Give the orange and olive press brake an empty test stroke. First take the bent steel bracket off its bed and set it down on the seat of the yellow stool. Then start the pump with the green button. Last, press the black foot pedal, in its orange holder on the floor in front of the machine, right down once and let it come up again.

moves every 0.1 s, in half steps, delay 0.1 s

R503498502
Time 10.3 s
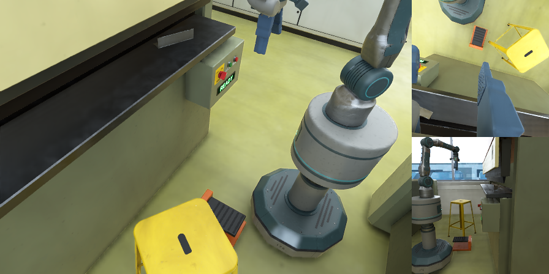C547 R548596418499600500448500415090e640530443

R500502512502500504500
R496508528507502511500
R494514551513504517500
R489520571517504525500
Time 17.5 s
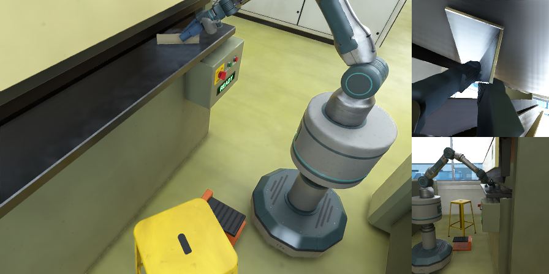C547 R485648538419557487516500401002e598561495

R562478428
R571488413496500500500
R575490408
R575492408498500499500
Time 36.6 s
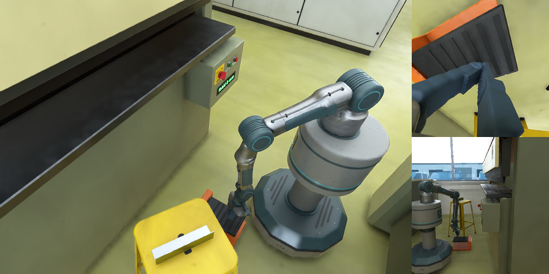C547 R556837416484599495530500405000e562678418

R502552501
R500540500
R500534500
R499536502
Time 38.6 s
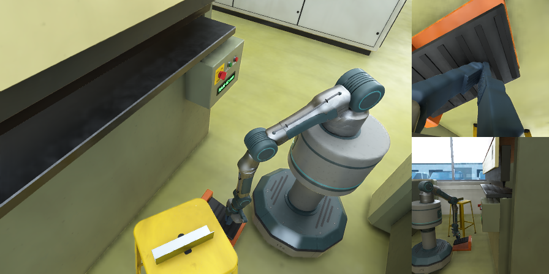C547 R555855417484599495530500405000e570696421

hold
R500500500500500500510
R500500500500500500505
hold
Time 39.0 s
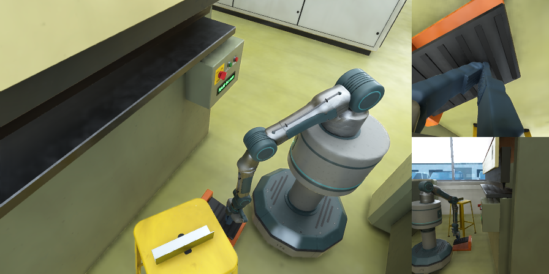C547 R556853417485599495530500405000e569695421

hold
hold
hold
hold
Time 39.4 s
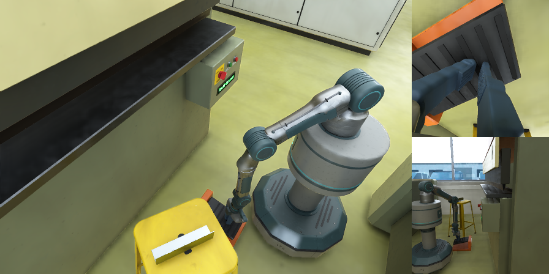C547 R556853417485599495530500405010e569694421

hold
hold
hold
hold
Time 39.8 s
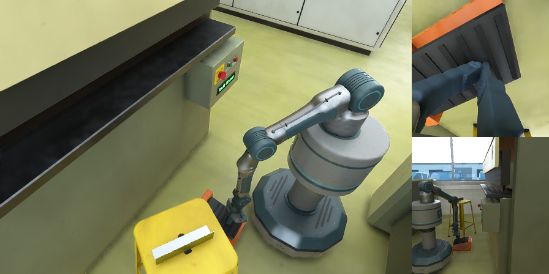C547 R556853417485599495530500405000e569694421

hold
hold
hold
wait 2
R499496502
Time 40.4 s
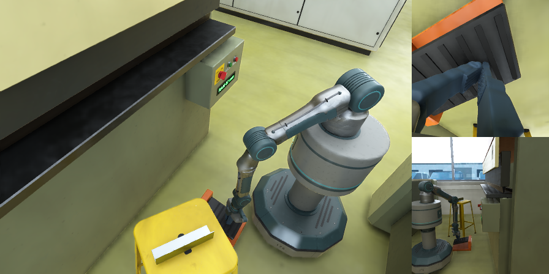C547 R556853417485599495530500405000e569694421

R500476500500500504500
R500460500
R499450502500500504500
R501432503
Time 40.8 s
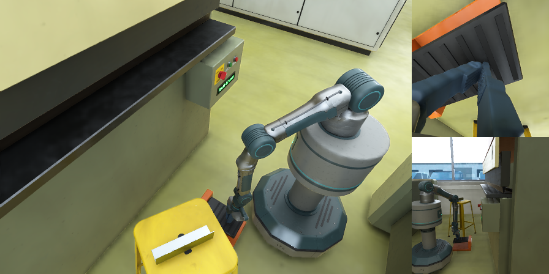C547 R556849416485599495530500405000e566689420

R502414501501498503540
R503398499502498501540
R503394499500500500540
R502398501500500500540
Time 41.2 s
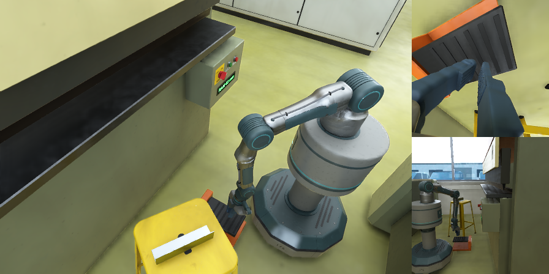C547 R556834417483598495531500405010e560673418

R502408501500500500540
R501430498499500502534
R501450498
R502474501
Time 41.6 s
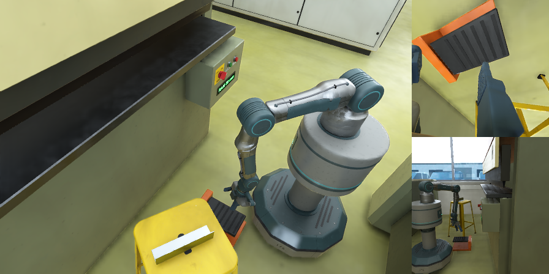C547 R556813417482598495530500405090e557655417

R500488500
hold
hold
hold
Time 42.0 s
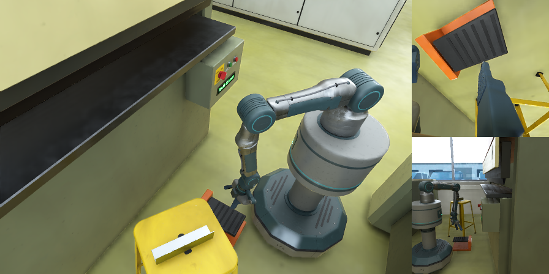C547 R556810417482598494531500405090e557652417

hold
hold
hold
hold
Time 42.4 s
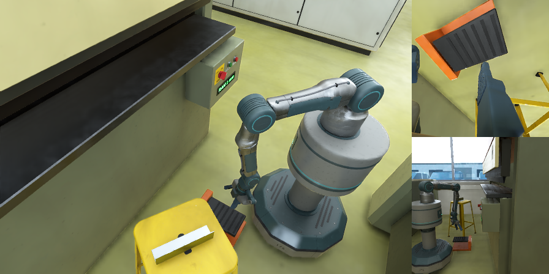C547 R556810417482598494531500405090e557652417

hold
hold
hold
hold
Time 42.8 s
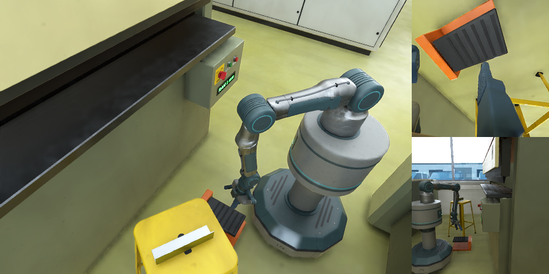C547 R556810417482598494531500405090e557652417

hold
hold
hold
hold
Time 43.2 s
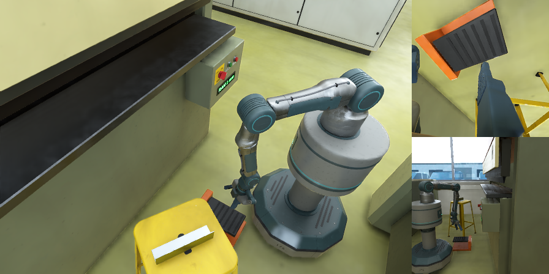C547 R556810417482598494531500405090e557652417

done
